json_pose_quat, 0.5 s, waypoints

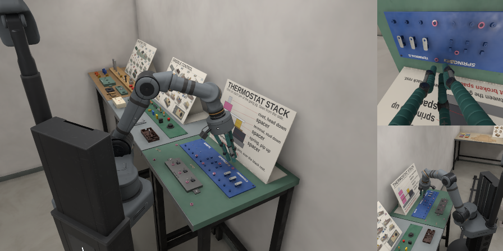R 398 -311 48, 8 -33 -94, -20 92 -34, 19. Base. Camera -506 -617 713, 76 43 -48, 49 -87 -1
{"arm": {"position": [0.398, -0.311, 0.048], "rotation": [0.020, -0.106, 0.979, -0.173], "gripper": 0.019}, "base": [0.000, 0.000, 0.000]}

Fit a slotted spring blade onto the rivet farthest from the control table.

{"arm": {"position": [0.402, -0.310, 0.022], "rotation": [0.036, -0.221, 0.960, -0.169], "gripper": 0.000}}
